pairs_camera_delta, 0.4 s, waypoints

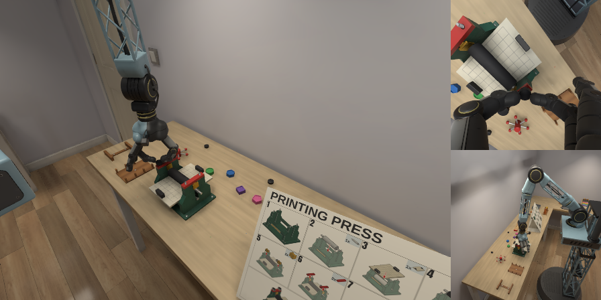R -249 41 835, 3 83 56, -100 5 -2, 16, tips 0 -22 158, 30 99 175, 0 17 160, -30 98 175. Base. Camera 640, -3 -83 -56

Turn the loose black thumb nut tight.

position x=+2 y=-1 z=+2 rotation rx=+2.3 ry=+45.8 rz=+30.8 grip=-15 thumb thumb_x=+0 thumb_y=+8 thumb_z=-4 index index_x=+0 index_y=-2 index_z=+1 middle middle_x=+0 middle_y=-11 middle_z=-5 ring ring_x=+0 ring_y=-2 ring_z=+1 | base forward=+0 left=+0 turn_left=+0.0
